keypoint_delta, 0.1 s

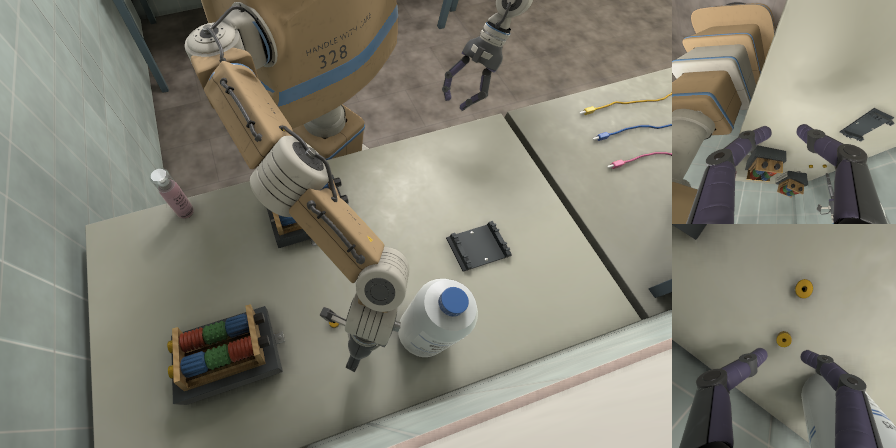R 53 816 132, 0 100 0, 44 0 90, 38, tips 0 -28 146, 0 27 147. L 301 723 707, -32 89 -33, 72 0 -69, 29, tips 0 23 146, 0 -22 146. Base. Camera 882, 0 90 45, 100 0 0

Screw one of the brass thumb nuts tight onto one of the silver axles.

R499505500503501508496501494t500505498i500493498 L500500500500500500500500500t500500500i500501500 B500500500
